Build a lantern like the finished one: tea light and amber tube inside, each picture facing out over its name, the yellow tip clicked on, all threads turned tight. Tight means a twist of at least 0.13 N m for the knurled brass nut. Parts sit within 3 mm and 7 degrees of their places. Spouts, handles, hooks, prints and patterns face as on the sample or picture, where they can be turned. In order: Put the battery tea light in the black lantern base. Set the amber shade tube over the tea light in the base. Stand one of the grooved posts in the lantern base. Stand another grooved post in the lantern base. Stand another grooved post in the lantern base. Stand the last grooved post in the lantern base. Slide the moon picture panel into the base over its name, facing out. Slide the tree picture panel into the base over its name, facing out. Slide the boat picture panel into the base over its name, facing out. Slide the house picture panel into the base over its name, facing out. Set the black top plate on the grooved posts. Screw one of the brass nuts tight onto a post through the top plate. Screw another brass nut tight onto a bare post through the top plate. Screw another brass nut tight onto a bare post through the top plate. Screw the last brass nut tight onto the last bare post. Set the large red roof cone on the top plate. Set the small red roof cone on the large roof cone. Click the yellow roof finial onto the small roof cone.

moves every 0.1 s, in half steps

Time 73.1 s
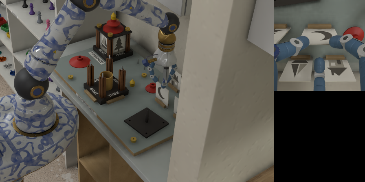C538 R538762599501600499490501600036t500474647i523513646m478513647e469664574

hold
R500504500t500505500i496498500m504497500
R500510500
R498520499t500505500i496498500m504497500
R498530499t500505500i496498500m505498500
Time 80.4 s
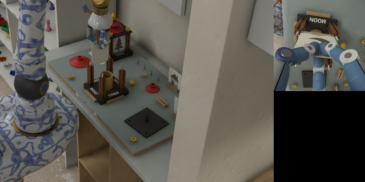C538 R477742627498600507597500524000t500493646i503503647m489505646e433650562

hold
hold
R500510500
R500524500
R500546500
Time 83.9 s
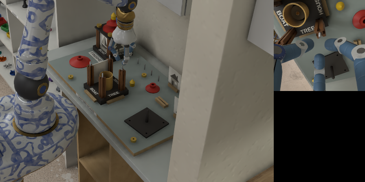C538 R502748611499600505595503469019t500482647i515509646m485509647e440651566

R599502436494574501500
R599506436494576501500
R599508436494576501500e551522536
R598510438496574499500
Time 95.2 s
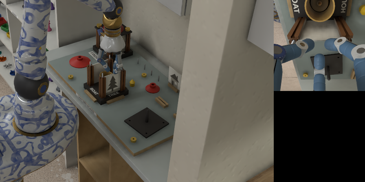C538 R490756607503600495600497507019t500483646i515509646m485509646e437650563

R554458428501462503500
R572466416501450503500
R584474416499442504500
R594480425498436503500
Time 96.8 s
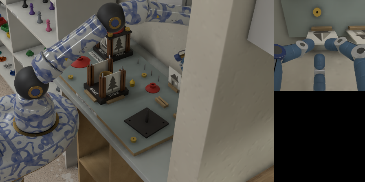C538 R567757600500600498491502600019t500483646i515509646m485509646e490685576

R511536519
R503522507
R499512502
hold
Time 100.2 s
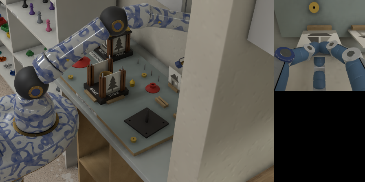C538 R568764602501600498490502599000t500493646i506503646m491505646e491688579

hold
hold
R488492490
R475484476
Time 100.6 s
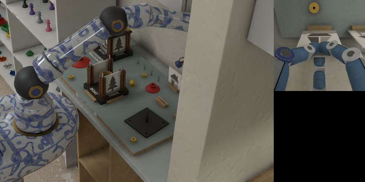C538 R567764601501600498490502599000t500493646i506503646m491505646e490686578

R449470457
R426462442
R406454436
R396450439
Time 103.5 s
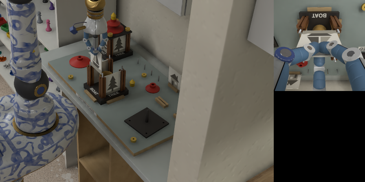C538 R474739610500600500491500600000t500493646i506503646m491505646e425648551

R500510500
R500512500
R500512500
R500508500
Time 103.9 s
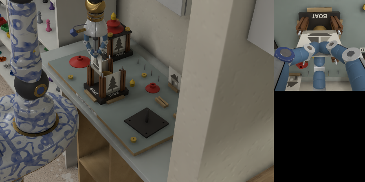C538 R474742610500600500492500600000t500493646i506503646m491505646e426648552

hold
R500500500
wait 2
R500510500
R500526500
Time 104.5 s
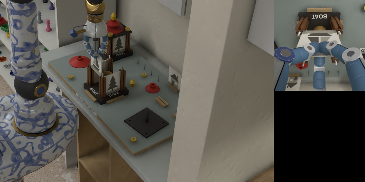C538 R474743610500600500492500600000t500493646i506503646m491505646e426648552

R500546500
R500564500
R500570500
R500566500
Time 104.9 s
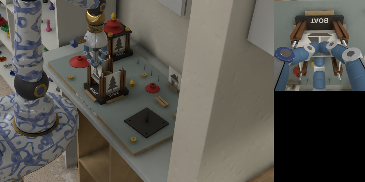C538 R474753610500600499492501600000t500493646i506503646m491505646e430649557

R500550500
R498536499
R500524500
R500516500
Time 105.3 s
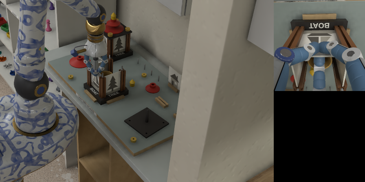C538 R473764609500600499492501600000t500493646i506503646m491505646e434650560

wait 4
Rt500508496i490494494m511494494
Rt500500499i499500500m501500500
Rt500499500i501500500m499500500
Rt500499500i501501500m499501500
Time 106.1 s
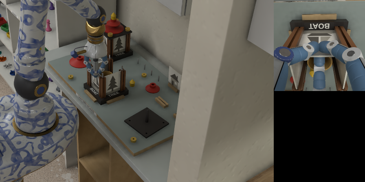C538 R473764610500600500492501600003t500491646i507503647m489506647e435650561

Rt500498499i502501499m499501499
Ri502502499m498501499
Rt500493500i507505500m494504499
Rt500493501
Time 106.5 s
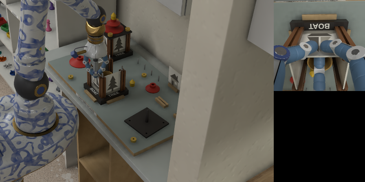C538 R473765610500600499492501600012t500487646i511506646m486508646e435650561

Rt500494501m497502501
Rm500500501
R501496498
R501490498
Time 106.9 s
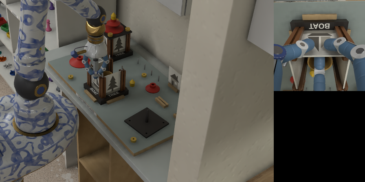C538 R474764609500600499492501600019t500483647i515508646m484509647e435650561

R500478500
R500464500
R508452495502506501500
R528444487505520503500
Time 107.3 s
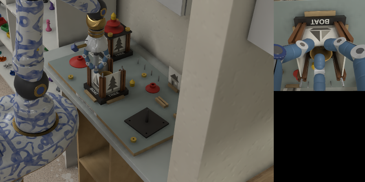C538 R475756609500600501495499600018t500483647i515508646m485509647e431649557

R555448478507538507500
R581456472511556512500
R599466474511568517500
R605476478511576519500
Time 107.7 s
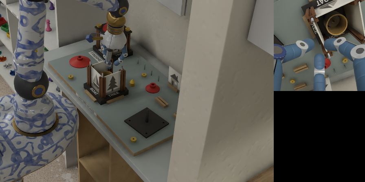C538 R489748605493599508530494595018t500483647i515508646m485509647e434649557

R607486486510580521500
R607492494508582524500
R604496501507582529500
R602502509506582530500
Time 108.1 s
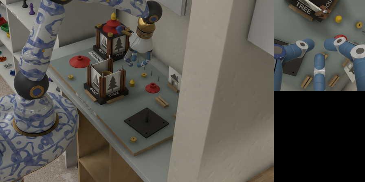C538 R511746604484596520579500562018t500483647i515508646m485509647e451654563

R601506518505580532500
R601510525501578534500
R600514534500574536500
R599520543499572538500
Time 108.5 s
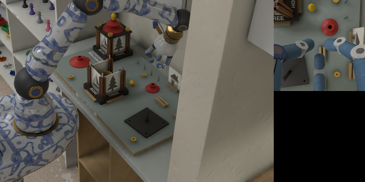C538 R534748610475590534597526504018t500483647i515508646m485509647e472665570

R594528550499566538500
R589538558499556535500
R572548554498540525500
R547556541500522512500
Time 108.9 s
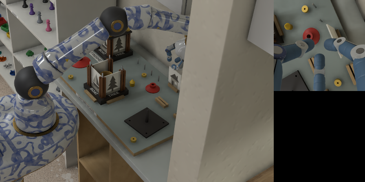C538 R551756621469585542584545470018t500483647i515508646m485509647e491686576

R524550525
R508536513503502499500
R501520506
R500510500
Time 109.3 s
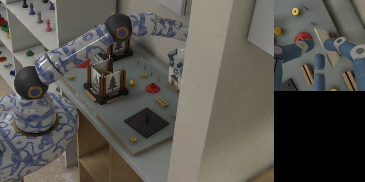C538 R553763624469585543583546469018t500483647i515508646m485509647e495693577

R500502500
hold
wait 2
R500506500
R497516501
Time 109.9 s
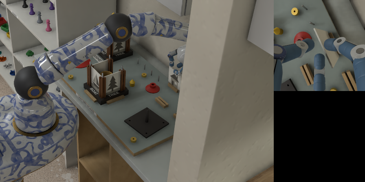C538 R553764624469585543583546469018t500483647i515508646m485509647e495693577

R497530501
R500536500
R500532500
R500520500
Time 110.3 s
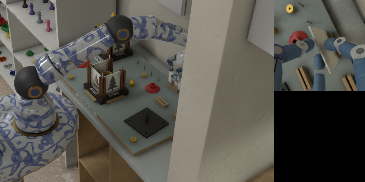C538 R552770624469585543583546469018t500483647i515508646m485509647e496695577

R500508500
hold
hold
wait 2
Rt500503500i498499500m503498500
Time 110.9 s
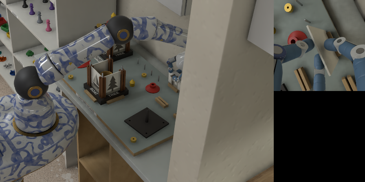C538 R552771624469585543583546469018t500483647i515508646m485509647e496695577

Rt500505500i496498500m505497500
Rt500505500
Rt500505500i496498500m505497500
Rt500505500i496498500m505497500
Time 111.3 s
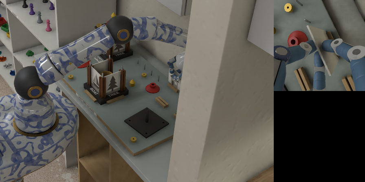C538 R552771624469585543583546469007t500489647i511506647m490506647e496695577

Rt500505500i496497500m505497500
Rt500505500i499500500m505497500
Ri498499499m502499499
Rt500506496i490495494m509495494
Rt500511492i483490489m516491488
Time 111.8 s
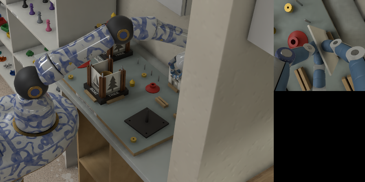C538 R552771624469585543583546469001t500493647i510506647m494503647e496695577

Rt500515490i478487485m520488485
R500492500
R500482500
R498474499
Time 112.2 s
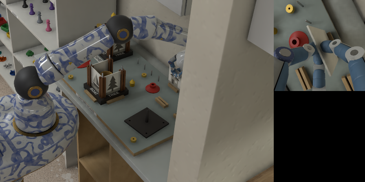C538 R552769624469585543583546469000t500493646i509505646m495503646e496695577

R498472499
R500480500
hold
hold
hold
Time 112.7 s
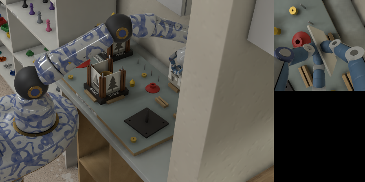C538 R552766624469585543583546469000t500493646i509505646m495502646e495693577

R492492487500492493500
R484482473500480486500e476462501
R467470455500460471500
R456464443497440460500
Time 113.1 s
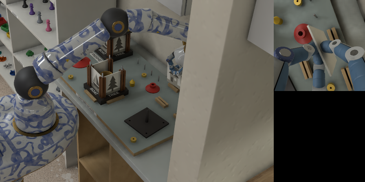C538 R550764620471587540589540477000t500493646i509505646m495502646e490686577

R448458437494426455500
R445456442492416454500
R442458453488410456500
R441460459484408459500
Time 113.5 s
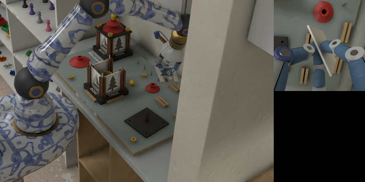C538 R540755607483595525595509529000t500493646i509505646m494502646e474667573

R442460469480406465500
R442460476476404470500
R441460485473402475500
R435460493471402479500
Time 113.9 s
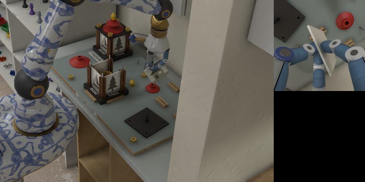C538 R527746600499600502549499587000t500493646i509505646m494502646e457657568

R435462505467404485500
R435462515463404490500
R436466528460404495500
R435468537460406500500
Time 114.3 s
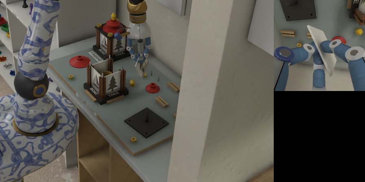C538 R514739601513597482483520596000t500493646i509505646m494502646e444652566

R435472548456410505500
R437476557454414508500
R440484570452420511500
R442492577455430514500
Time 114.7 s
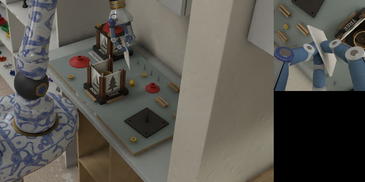C538 R501733612527589463430544557000t500493646i509505646m494502646e442653571

R453508572466452511500
R465522561481472507500
R481526536492488505500
R491524513
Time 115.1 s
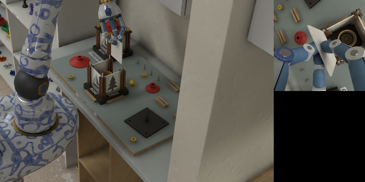C538 R493736625532584455417548529000t500493646i509505646m494502646e444657581

R499516502
hold
hold
hold
hold
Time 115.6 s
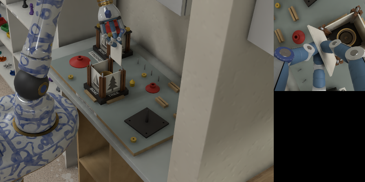C538 R493739625532584456417547529000t500493646i509505646m494502646e445657582

hold
R501504498
R502508497500498500500
R501510498
R500510500
